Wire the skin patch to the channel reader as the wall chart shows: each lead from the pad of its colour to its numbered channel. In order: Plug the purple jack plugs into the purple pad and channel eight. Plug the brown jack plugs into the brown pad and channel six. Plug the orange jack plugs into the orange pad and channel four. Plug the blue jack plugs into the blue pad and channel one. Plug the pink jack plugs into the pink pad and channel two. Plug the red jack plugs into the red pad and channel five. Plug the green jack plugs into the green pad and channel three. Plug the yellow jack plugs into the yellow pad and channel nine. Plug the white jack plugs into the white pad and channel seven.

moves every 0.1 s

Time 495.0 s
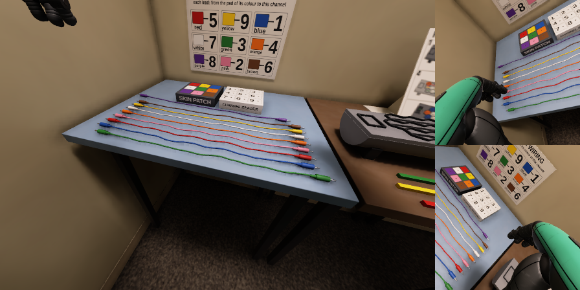C539 R562482303499600500492500600096t515488623i521606624m504606625r487607622l472604602e609482224 L453501296499600500509500400096t515512623i521394624m504394625r487393622l472396602e395507249 E495513

hold
R500498499 L500498499
R500494498e500494497 L500494498e500495498
R500489497501500500500e500488495 L500489498501500500500e501490497
R500484497e500482493 L500484497e501486495
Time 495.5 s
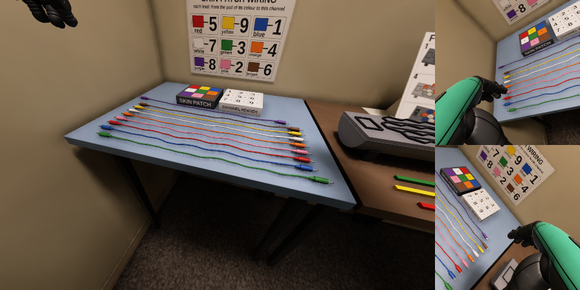C539 R562482303499600501492499600096t515488623i521606624m504606625r487607622l472604602e608482224 L453501297499600500509500400096t515512623i521394624m504394625r487393622l472396602e395507249 E495513

R500483497e500478493 L501483497e501484496
R500479499e500473492 L500479499e502480495
R500476499e499470492 L500476500e503478495
R500473499e498469492 L500473499e504476495
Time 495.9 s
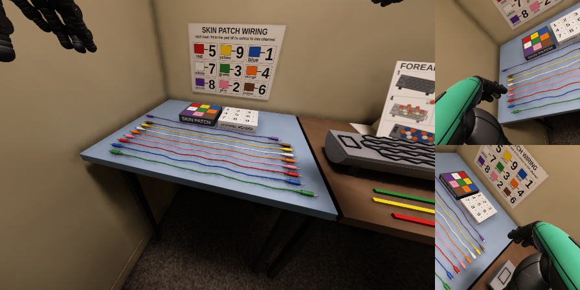C535 R562486309499600501491499600096t515488623i521606624m504606625r487607622l472604602e607484228 L453505303499600500509500400096t515512623i521394624m504394625r487393622l472396602e395512253 E495513

R500472499501500500500e497469492 L500472499e505476496
R500475500e498471493 L500475500501500500500e503477494
R500479500e499473493 L500479500e502479493
R500480500e499473494 L500480500e502479494
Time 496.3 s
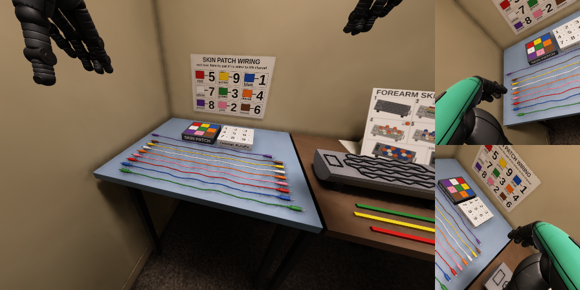C531 R561489316499600502491498600096t515488623i521606624m504606625r487607622l472604602e606485232 L452508309499600501509501400096t515512623i521394624m504394625r487393622l472396602e396516258 E495513

R500479500e499473494 L500479500e503478494
R500478500e499473495 L500478500e503478494
R500479500e499473494 L500479500e502478494
R500478500e498473494 L500479500e502478494
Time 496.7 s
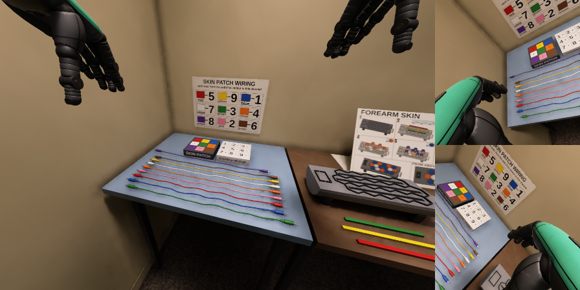C528 R560493323499600502491498600096t515488623i521606624m504606625r487607622l472604602e604487237 L451512316499600501509501400096t515512623i521394624m504394625r487393622l472396602e397520261 E495513

R500479500e498474495 L500479500e502479494
R500480500e499475496 L500480500e502479494
R500479500e499475496 L500479500e503479495
R500479500e498475496 L500479500e503479495
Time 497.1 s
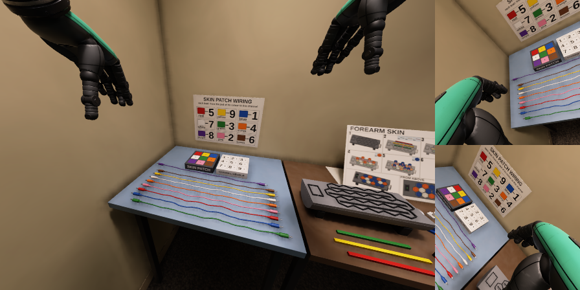C525 R559496328499600501491499600096t515488623i521606624m504606625r487607622l472604602e603486240 L451515321499600501510501400096t515512623i521394624m504394625r487393622l472396602e397522264 E495513

R500480500e498476496 L499480500e503480495
R500481500e498477497 L499481500e503480495
R500481501e498477497 L500481500e503480496
R500481500e498477498 L501481501e503480496
